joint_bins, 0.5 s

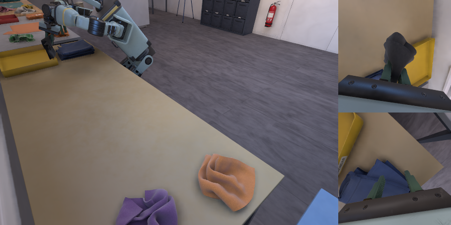R joints 134 45 -79 113 102 -103 -84, 470 -200 134, 1 0 -100, -45 -89 -1, 54. L joints 152 56 -95 100 -81 84 116, 573 289 200, 35 -13 -93, 87 -32 37, 16. Torso joints 281. Base. Camera 448 1844 626, -36 -70 -61, -89 45 0

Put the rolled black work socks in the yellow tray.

128 129 128 128 128 128 127 126 128 127 128 128 128 128 128 26 128 146 83 131
